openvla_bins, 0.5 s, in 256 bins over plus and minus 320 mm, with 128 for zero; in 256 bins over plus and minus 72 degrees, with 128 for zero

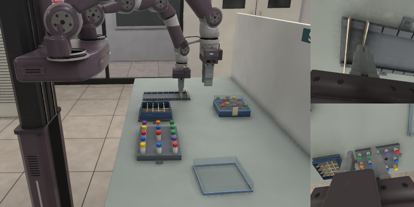R 189 -82 1005, 1 93 35, 1 35 -94, 36. L 140 -73 1508, 1 94 35, -100 1 0, 1. Base. Camera 510, -1 -93 -35

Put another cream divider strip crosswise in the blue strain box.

128 128 128 128 128 128 97 122 115 113 128 144 134 0 128 128 128
